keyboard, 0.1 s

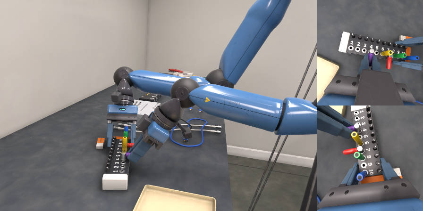R -98 346 679, 3 86 -51, -100 0 -7, 60. L -47 325 579, -55 83 5, -7 -10 99, 12. Camera 375, 2 30 96, 100 -6 0

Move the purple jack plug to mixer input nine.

R> x12 L> r2 x12
